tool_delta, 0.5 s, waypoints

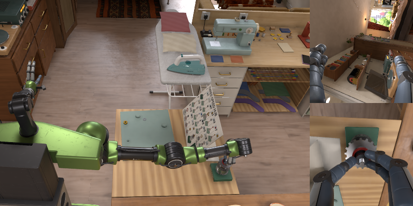R 492 1309 863, 0 100 0, 19 0 -98, 16, tips 0 -18 145, 12 15 146, -12 16 147. L -628 1083 1281, 3 -32 95, 1 95 32, 126, tips 0 75 145, 12 -74 147, -12 -74 147. Base. Camera 2203, 5 71 70, 100 -7 0

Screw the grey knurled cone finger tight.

R501500500501500600484t500507497i500495498m500494498 L500500500500500500500 B500500500
